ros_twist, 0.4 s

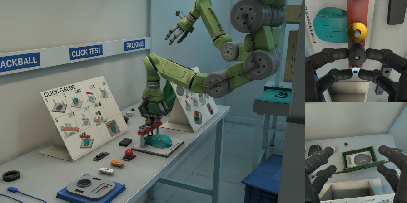R 603 -352 428, 67 -6 -74, -9 -100 0, 74, tips 18 -45 146, 18 45 147, -18 45 147, -18 -45 147. L 486 118 114, 3 -10 -99, 100 0 3, 21, tips 19 20 130, 18 -17 130, -18 -13 128, -18 12 128. Base. Camera -142 1380 562, 43 -86 -25, -89 -45 1

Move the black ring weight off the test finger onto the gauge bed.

right_twist: {linear: {x: 0.000, y: 0.000, z: 0.000}, angular: {x: 0.00, y: 0.00, z: 0.00}}
right_gripper: {position: 0.075}
right_thumb: {thumb_x: 0.000, thumb_y: 0.000, thumb_z: 0.000}
right_index: {index_x: 0.000, index_y: 0.000, index_z: 0.000}
right_middle: {middle_x: 0.000, middle_y: 0.000, middle_z: 0.000}
right_ring: {ring_x: 0.000, ring_y: 0.000, ring_z: 0.000}
left_twist: {linear: {x: 0.004, y: -0.012, z: 0.019}, angular: {x: 0.19, y: 0.05, z: 0.00}}
left_gripper: {position: 0.006}
left_thumb: {thumb_x: 0.000, thumb_y: 0.003, thumb_z: 0.002}
left_index: {index_x: 0.000, index_y: -0.002, index_z: 0.001}
left_middle: {middle_x: 0.000, middle_y: -0.004, middle_z: 0.003}
left_ring: {ring_x: 0.000, ring_y: 0.003, ring_z: 0.002}
cmd_vel: {linear: {x: 0.000, y: 0.000}, angular: {z: 0.000}}
